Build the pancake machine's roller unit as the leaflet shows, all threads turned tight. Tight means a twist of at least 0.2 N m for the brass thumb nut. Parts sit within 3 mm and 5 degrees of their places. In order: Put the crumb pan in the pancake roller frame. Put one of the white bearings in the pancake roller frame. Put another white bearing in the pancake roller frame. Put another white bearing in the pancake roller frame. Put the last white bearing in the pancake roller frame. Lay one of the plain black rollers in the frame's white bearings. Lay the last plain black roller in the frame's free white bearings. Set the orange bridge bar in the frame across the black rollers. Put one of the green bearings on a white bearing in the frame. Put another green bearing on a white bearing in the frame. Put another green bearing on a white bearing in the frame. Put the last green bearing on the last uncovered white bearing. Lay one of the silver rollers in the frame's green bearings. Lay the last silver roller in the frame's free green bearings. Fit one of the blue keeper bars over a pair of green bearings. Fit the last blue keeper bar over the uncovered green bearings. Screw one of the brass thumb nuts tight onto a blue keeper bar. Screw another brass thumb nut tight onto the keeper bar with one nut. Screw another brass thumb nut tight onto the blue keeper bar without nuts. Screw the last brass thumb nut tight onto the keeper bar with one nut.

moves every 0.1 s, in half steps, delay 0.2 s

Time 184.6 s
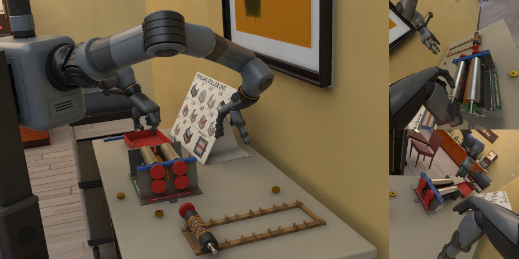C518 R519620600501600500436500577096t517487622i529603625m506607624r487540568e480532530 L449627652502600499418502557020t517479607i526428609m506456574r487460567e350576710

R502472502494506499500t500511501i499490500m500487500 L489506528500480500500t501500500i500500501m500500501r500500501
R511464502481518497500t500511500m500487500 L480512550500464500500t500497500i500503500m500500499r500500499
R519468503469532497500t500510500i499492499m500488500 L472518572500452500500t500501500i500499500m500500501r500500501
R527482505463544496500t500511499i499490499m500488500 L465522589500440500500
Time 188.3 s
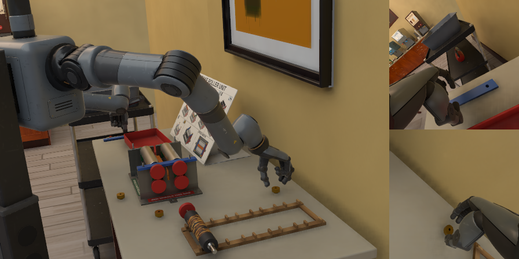C518 R550658600501600500593499537038t517520623i526574625m506574625r487540567e485556532 L406661764501600500545499411019t517478607i526429609m506456575r487460567e338596700

L500526500
L500512500
hold
hold
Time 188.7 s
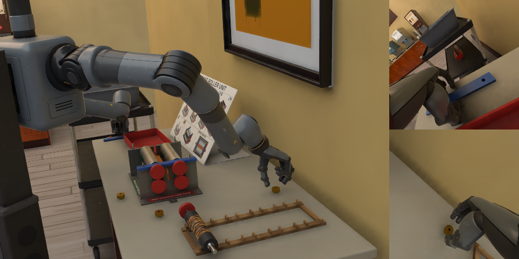C518 R550658600501600500593499537038t517520623i526574625m506574625r487540567e485556532 L406669763501600499545499411019t517478607i526429609m506456575r487460567e340599698

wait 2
Lt500495500i500505500
Lt500490500i499511500
Lt500498500i500502499m500500499r500500499
Lt500502500i500501500m500501500
Li500502500
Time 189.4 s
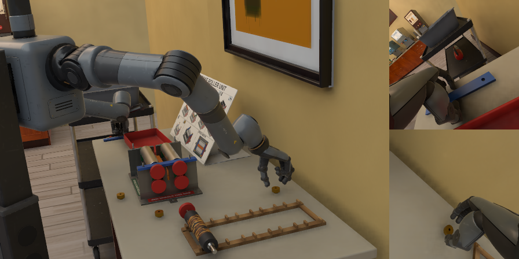C518 R550658600501600500593499537038t517520623i526574625m506574625r487540567e485556532 L406669763501600500545499411012t517474607i526434609m506456575r487460567e340599698

Lt500499499i499506498m500500498r500500498
Lt500495498i499508497m500500497r500500497
Lt500493498i499507497m500500497r500500497
Lt501493498i500506498m500500497r500500497
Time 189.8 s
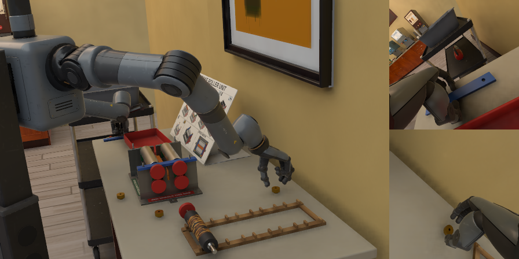C518 R550658600501600500593499537038t517520623i526574625m506574625r487540567e485556532 L406669763501600500545499411011t517475607i525438608m506457575r487460566e340599698

Li499507498m500500497r500500497
L498496500m500500497r500500497
L498490500m500500497r500500497
L500478500i499508496m500500497
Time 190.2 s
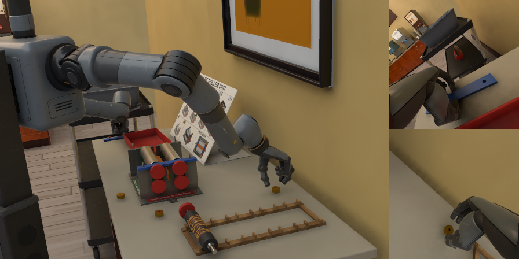C518 R550658600501600500593499537038t517520623i526574625m506574625r487540567e485556532 L407669763501600500545499411008t517472607i525439609m506456570r487460562e340599698

L500466500m500500497r500499498
L503448495500504500500e484482513
L505428485500512502500t501495498m500500497r500499498e473476517
L514420465500528500500e458476516
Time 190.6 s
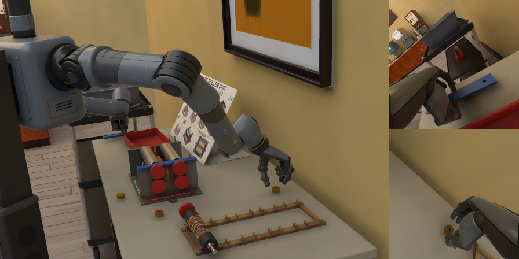C518 R550658600501600500593499537038t517520623i526574625m506574625r487540567e485556532 L406664763501600500545499411007t517471607i525439609m506456567r487459559e338598699

L524432441498548500500
R500498500 L531448425498562500500m500499499r500499499
L534466419500568500500
L536480418500570500500
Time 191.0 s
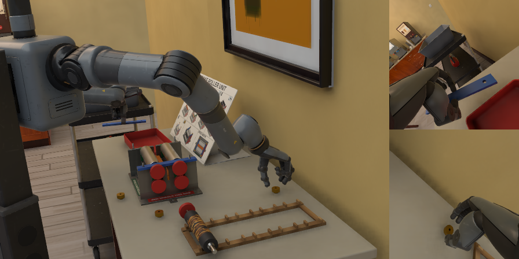C518 R550658600501600500593500537038t517520623i526574625m506574625r487540567e485556532 L410649756500600500525500403007t517471607i525439609m506456564r487458557e330593701

L536486418498570500500e464480502
L536484418498570498500e468476506
L536484416498570498500e475476506
L536484416500568498500e483476507
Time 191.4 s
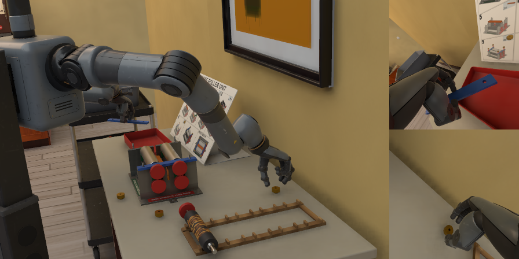C518 R550658600501600500593499537038t517520623i526574625m506574625r487540567e485556532 L418643738500600500473500404008t517471607i525439609m506455563r486458556e320589702

L536482418500568498500e491478508
L536482418498570498500
L536484418498570500500
L537482420500570500500
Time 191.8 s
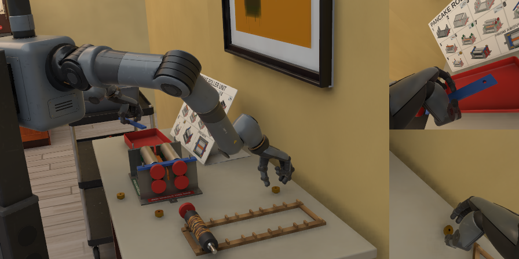C518 R550658600501600500593499537038t517520623i526574625m506574625r487540567e485556532 L426639720500600500428500431008t517471607i525439609m506455563r486458556e317584703

L536482418500570498500
L536482418498570498500
L536484418498570498500
L539482420498568498500
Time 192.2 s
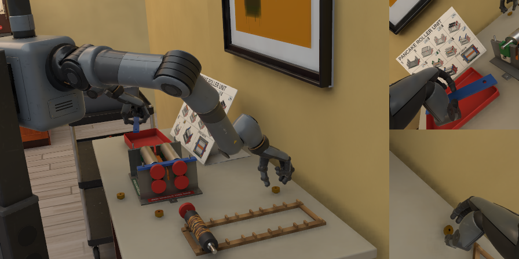C518 R550658600501600500593499537038t517520623i526574625m506574625r487540567e485556532 L433635701500600500403500477008t517471607i525439609m506455563r486458556e320580706

L539482422500568500500
L539482420500570500500
L536482418498568500500
L538482418498568500500
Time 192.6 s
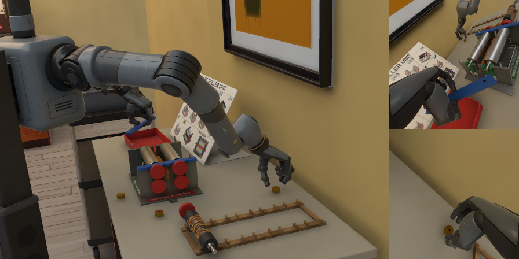C518 R550658600501600500593499537038t517520623i526574625m506574625r487540567e485556532 L441631683500600500405500530008t517471607i525439609m506455563r486458556e331575710

L537484420500568500500i499509495
L533492425500564498500
L527508436500554498500
L519522456500538500500
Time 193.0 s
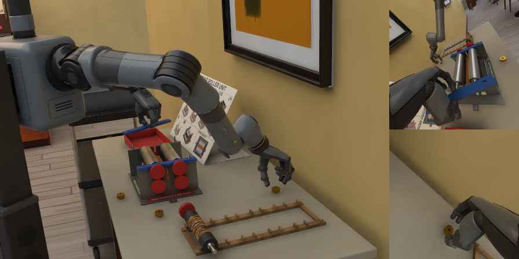C518 R550658600501600500593499537038t517520623i526574625m506574625r487540567e485556532 L449628665500600499433500574008t517471607i525439609m506455563r486458556e350573711

L509528480500518500500
L501522496500506500500e508502497
L498510500
hold
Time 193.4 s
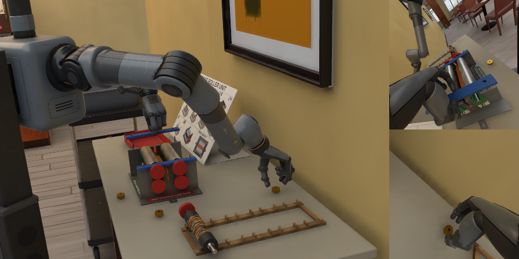C518 R551658600501600500593499537038t517520623i526574625m506574625r487540567e485556532 L454632655500600499457501590008t517471608i525439609m506455563r486458556e362576707

hold
hold
hold
hold
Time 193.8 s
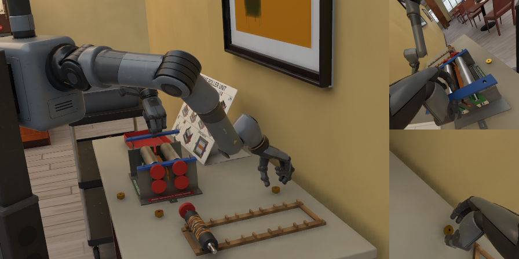C518 R550658600501600500593499537038t517520623i526574625m506574625r487540567e485556532 L454633655500600499458501591008t517471608i525439609m506455563r486458556e363575707

hold
R502514500 L502506500500498500500
R504528497 L504512499498496502500
R502532498e506520511 L504516499498496502500
R500526500e501516506 L502514500498496500500
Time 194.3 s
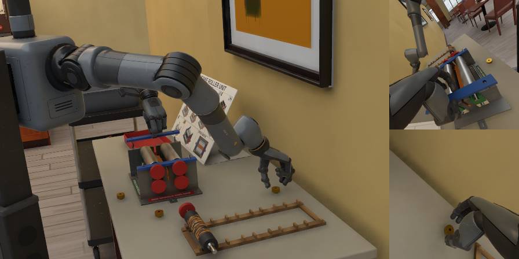C518 R551660600501600500593499537038t517520623i526574625m506574625r487540567e485557532 L454634655500600499457501590008t517471608i525439609m506455563r486458556e363575706

R498514500e500512502 L500512500500498500500
R498506498 L500512500
L500516500
L500518500
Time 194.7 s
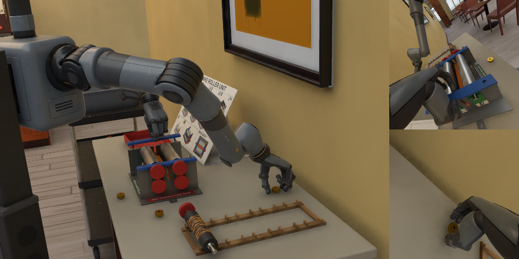C518 R551664600501600500593499537038t517520623i526574624m506574625r487540567e486560533 L454637655499600498455501589008t517471608i525439609m506455563r486458556e363577706

L500518500
L500514502
Rt500499501 L500508502
hold
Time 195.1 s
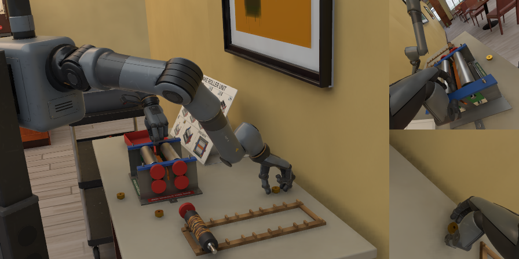C518 R551664600501600500593499537038t517520623i526574624m506574625r487540567e486561534 L454641655499600499455501589008t517471608i525439609m506455563r486458556e363579705

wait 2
Rt500503500i500498500m500497500 Lt501496499i499507496
Rt500509500i499492500m500491500 Lt501499500i500502499
Rt500513500i499489500m500488500 Lt500501500i500499500
Rt500513499i499489500m500489500 Lt500501500
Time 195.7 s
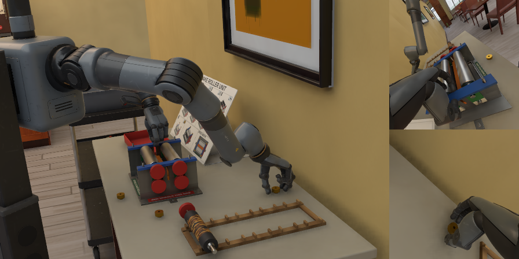C518 R551664600501600500593499537037t517520624i526574624m506573625r487540567e486560534 L454641655499600499455501589008t517471608i525439609m506455563r486458556e363579705

Rt501506498i500499499m500498499 L502502500t500502500i500498500
Rt501511497i500497499m500496498r500500498 Lt500503500i500498500
Rt502519494i500494498m500493496r500500497 Lt500506500i501492500m500500502r500501502
Rt502520494i499492498m500491496r500500497 Lt500507500i501492499m500500506r500501505
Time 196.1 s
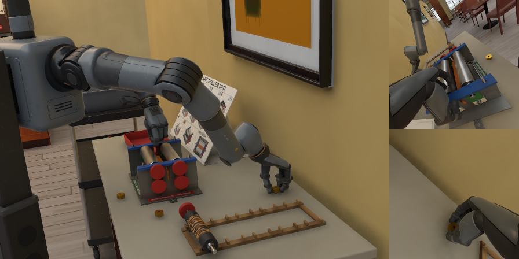C518 R551664600500600500593500537020t516527624i525563625m506563625r487540567e486560534 L454641655499600499455501589010t517473608i525438609m506455563r486458556e363579705

Ri499492497m500490496r500500497 Lt500503500m500502507r500501505
Rr500500497 Li500498500m500501507r500501506
R500500500r500500497 Lm500500506r500501505
R500490500r500500497 Lr500501504
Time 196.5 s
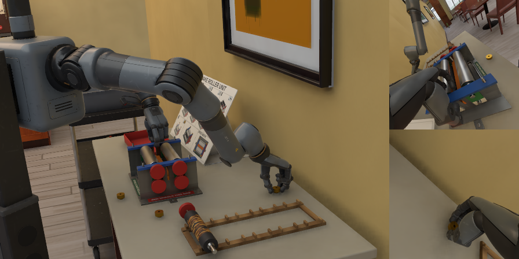C518 R551664600500600500593500537017t517530623i525563624m506563624r487540563e486560534 L454641655499600499455501589021t517480608i526429609m506456568r487459560e363579705

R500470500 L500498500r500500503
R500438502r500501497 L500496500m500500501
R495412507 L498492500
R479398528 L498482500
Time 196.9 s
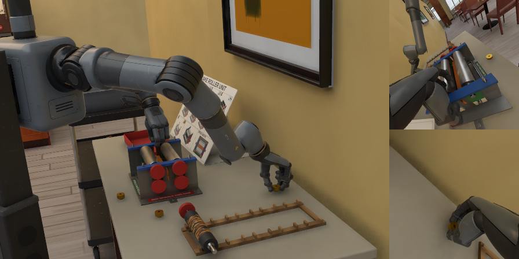C518 R551662600501600500593500537016t517530623i525563624m506563624r487540560e486558533 L455641655499600498455501589020t517479608i526429609m506456574r487460566e363579705

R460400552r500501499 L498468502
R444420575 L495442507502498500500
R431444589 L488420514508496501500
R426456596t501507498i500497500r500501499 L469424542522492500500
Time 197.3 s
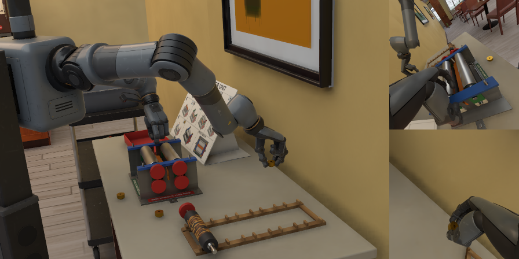C518 R547641606501600500593499537016t516530623i525563624m506562624r487542557e484545531 L454637655499600499455501589020t517479608i526429609m506456575r487460567e363578706

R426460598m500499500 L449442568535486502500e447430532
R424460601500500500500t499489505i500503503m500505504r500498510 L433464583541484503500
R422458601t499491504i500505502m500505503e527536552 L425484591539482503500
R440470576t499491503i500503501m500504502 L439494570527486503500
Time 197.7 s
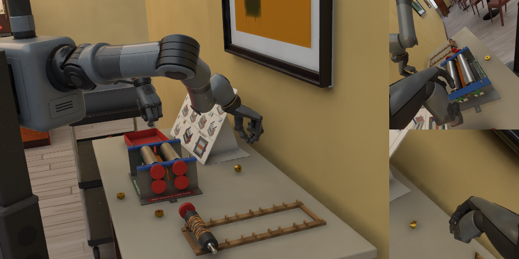C518 R531630626501600500593499537000t518546619i524557622m506554621r486543556e487547535 L448622664499599515449487585020t517479608i526429609m506456575r487460567e356566711

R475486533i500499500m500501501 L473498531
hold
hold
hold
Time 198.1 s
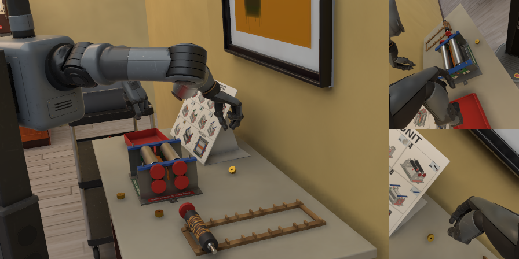C518 R518624642501600500593499537008t517536623i525561624m506559624r487540567e491553543 L435619680495594534442470576020t517479608i526429609m506456575r487460567e344559714

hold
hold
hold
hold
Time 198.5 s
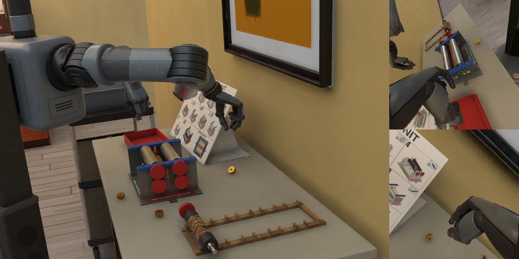C518 R519624641501600500593499536007t517535623i525559624m506559625r487540567e491553543 L436619679494594534442469576020t517479608i526429609m506456575r487460567e344559714

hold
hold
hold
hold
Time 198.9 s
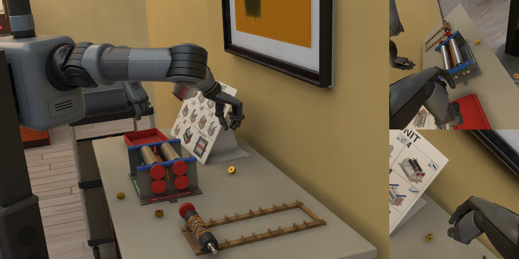C518 R519624641501600500593499537007t517535623i525559624m506559625r487540567e491553543 L436619679494594534442469576020t517479608i526429609m506456575r487460567e344559714

R500502502498492502500t500498500i500501500m500501500
R505504503499482504500t500493500i501507500m500507500
R511508506497468509500t500487500i501512500m500512500
R514512510494452511500t500487500i501513500m500513500
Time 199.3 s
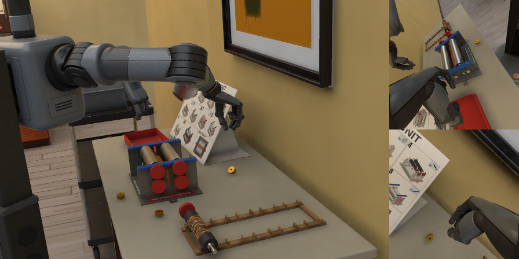C518 R519624642500600499592500539008t517535623i525559624m506559625r487540567e491553543 L436619679495594534442470576020t517479608i526429609m506456575r487460567e344559714

R515516514490440512500
R515520514488434510500
R515522514487428506500
R513522514486428502500
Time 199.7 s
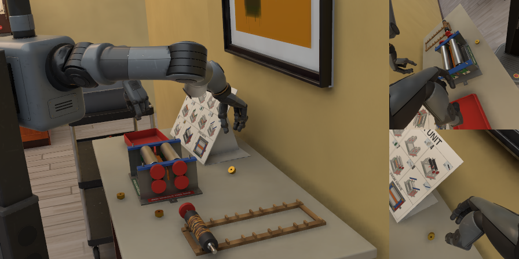C518 R522627643493600493574509567035t517521623i526573624m506573625r487540567e491551543 L436619679495594534442469576020t517479608i526429609m506456575r487460567e344559714

R508524511487428498500
R503528508488426492500
R498532502491426485500
R494534499498428480500
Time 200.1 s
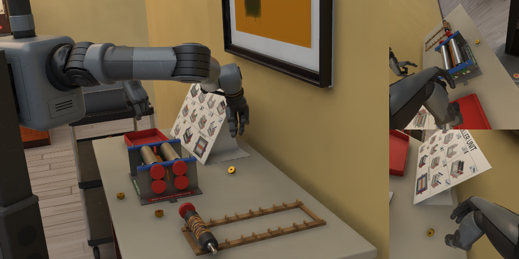C518 R524632646498598480528519594038t517520623i526574624m506574625r487540567e493554550 L436619679494594534442469576020t517479608i526429609m506456575r487460567e344559714

R486540488512430476500e495504483
R476546480523434471500e489496461
R468550469537442469500e482494444
R462550466546450472500
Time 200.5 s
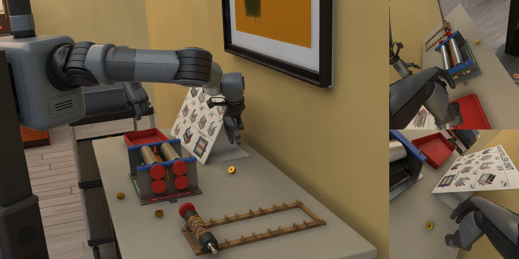C518 R524640646523596486478519596038t517520623i526574624m506574625r487540567e493556551 L436619679494594534442470576020t517479608i526429609m506456575r487460567e344559714

R469540473539462479500
R480532481528476487500
R488526488523482492500
R488526490519482493500
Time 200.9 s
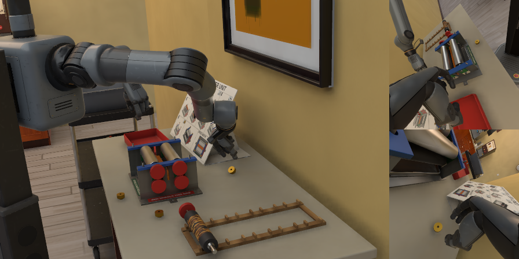C518 R517650641541588525446501584038t517520623i526574624m506574625r487540567e490555541 L436619679495594534442469576020t517479608i526429609m506456575r487460567e344559714

R488528490515486493500
R494526491509492496500
R497516496
hold
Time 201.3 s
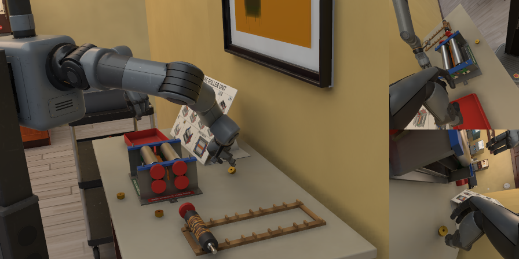C518 R515656639542580542436493577038t517520623i526574624m506574625r487540567e486564535 L436619679494594534442470576020t517479608i526429609m506456575r487460567e344559714

R498502502
hold
hold
hold
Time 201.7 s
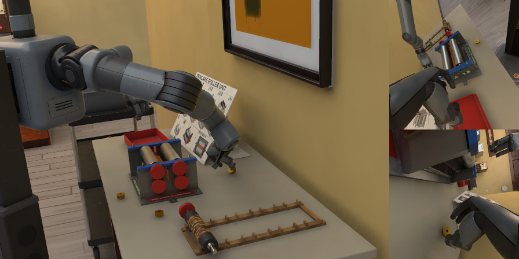C518 R515658639541579544435492576038t517520623i526574624m506574625r487540567e485567534 L436619679494594534442469576020t517479608i526429609m506456575r487460567e344559714

R503506504
R506514511
R511522514
R513524516
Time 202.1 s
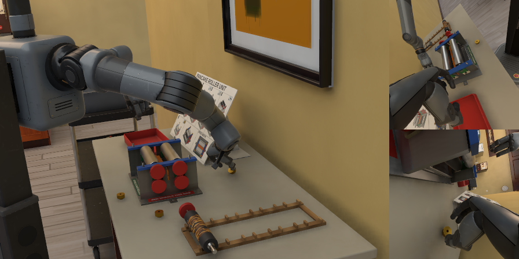C518 R515658639541579544435492576038t517520623i526574624m506574625r487540567e485568535 L436619679494594534442469576020t517479608i526429609m506456575r487460567e344559714

R510518512
R505512507
R502506502
R500502500
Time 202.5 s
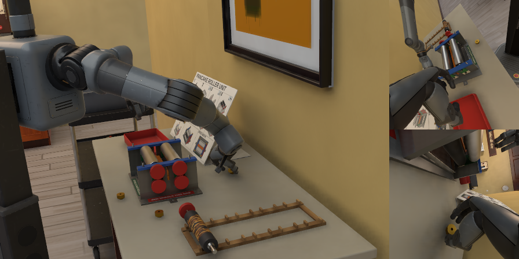C518 R517663642541580544435492575038t517520623i526574624m506574625r487540567e485574538 L436619679494594534442469576020t517479608i526429609m506456575r487460567e344559714

hold
hold
Rt500505501i500496501m500494500
Rt500511500i499490500m500488500
Rt500512500i499488500m500488500
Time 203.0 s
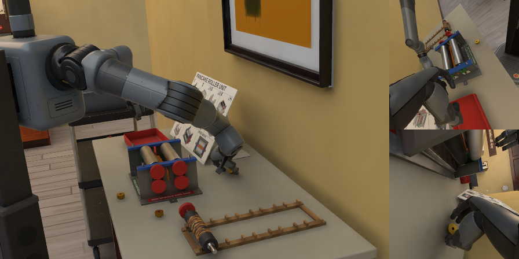C518 R518664643541579545435492576037t517520623i526574624m506574625r487540567e485575538 L436619679494594534442469576020t517479608i526429609m506456575r487460567e344559714

Rt500503500i500495500m500500499
Rt501503498i500500499m500501498r500500499
Rt501510496i500498498m500497497r500500497
Rt502516494i500494497m500493497
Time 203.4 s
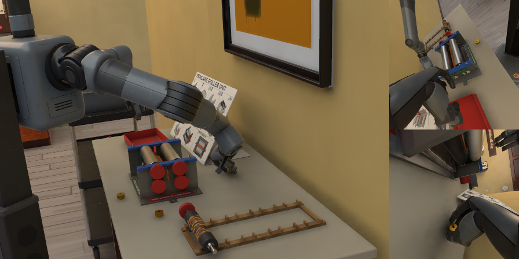C518 R518663643541579545435491575021t516528624i525565625m506566625r487540567e485575538 L436619679495594534442470576020t517479608i526429609m506456575r487460567e344559714

Rt501513496r500500497
R500494500t501513496i499491498m500491497r500500497
R500484500r500500497
R502462502t500507499i500495500m500495499r500500497
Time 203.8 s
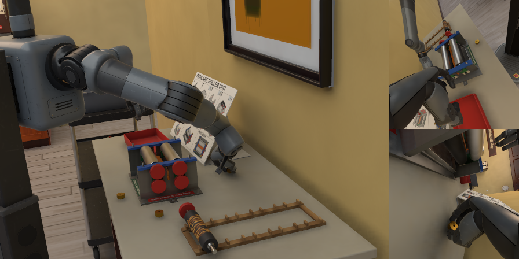C518 R518664643541580544435492576017t517532622i525566623m506565623r487540563e485575538 L436619679494594534442469576020t517479608i526429609m506456575r487460567e344559714

R500438500i500496499r500500497
R497412505t500509498
R494394509t500512497i500494499m500494499r500501498e506420487
R482394525t501514496i500493499m500493498r500501498e508418499
